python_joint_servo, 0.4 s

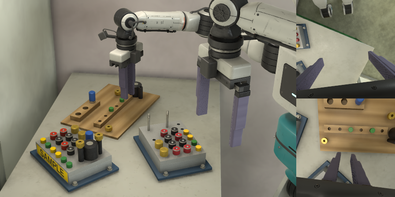R joints 93 82 -83 85 -90 100 59, 407 -548 121, -1 2 -100, -83 -56 0, 28. L joints 139 13 -111 74 -43 97 -125, 437 57 344, 0 0 -100, 0 100 0, 128. Torso joints 320. Base. Camera 946 826 894, -36 -80 -47, -91 40 1
right.servo_j([1.621, 1.432, -1.450, 1.478, -1.564, 1.747, 1.025])
right.gripper.move(0.028)
left.servo_j([2.423, 0.227, -1.933, 1.296, -0.752, 1.696, -2.176])
left.gripper.move(0.128)
torso.move(0.320)
base.move(0.000, 0.000, 0.000)

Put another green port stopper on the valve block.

right.servo_j([1.569, 1.309, -1.519, 1.117, -1.591, 1.614, 0.783])
